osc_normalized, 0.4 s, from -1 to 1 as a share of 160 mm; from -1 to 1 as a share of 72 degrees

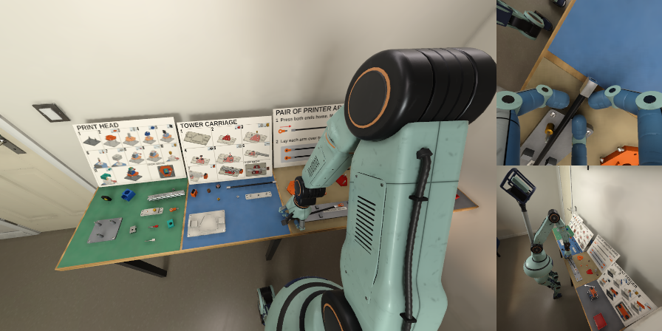R 303 -33 5, 1 -2 -100, 99 11 1, 25, tips 0 -21 133, 17 10 133, -18 10 132. Base. Head -8 50. Camera 47 200 696, 64 -9 -77, -14 -99 0

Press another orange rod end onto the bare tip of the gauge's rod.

[0.006, -0.006, 0.099, 0.000, 0.000, -0.014, 0.64, 0.000, 0.000, 0.000, 0.000, 0.000, 0.000, 0.000, 0.000, 0.000, 0.000, 0.000, 0.000, 0.000, 0.000]
